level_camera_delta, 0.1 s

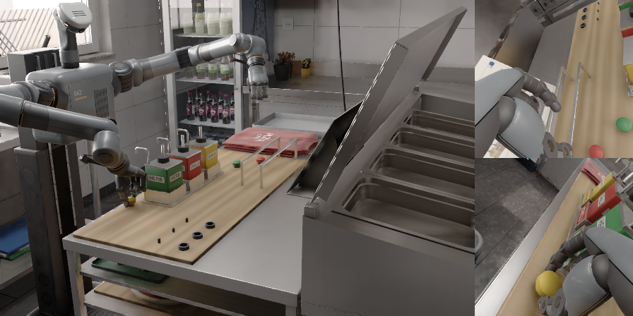R -333 611 1504, 1 100 1, 44 -1 90, 16, tips 16 23 123, 25 68 125, 6 44 69, -13 40 60. L 57 408 1905, 0 100 0, -16 0 99, 27, tips 17 -16 124, 26 -76 125, 6 -44 75, -13 -40 67. Base. Camera 649, -1 31 95, 100 2 0

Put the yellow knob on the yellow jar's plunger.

R500473501500502500485t502509498i499491497m500500498r500500498 L500500500500500500501t500500500i500500500m500500499r500500500
